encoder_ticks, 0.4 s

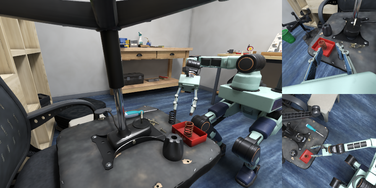R joints 90 93 89 135 77 -37 11, 521 4 630, 65 50 -57, 62 -79 2, 55. Torso joints 26. Base. Camera 942 390 886, -45 -83 -33, -88 47 0
3067,3104,3061,3579,2924,1630,2177,55,26,0,0,2048

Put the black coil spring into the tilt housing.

3158,3091,3066,3538,3117,1618,1957,55,22,0,0,2048
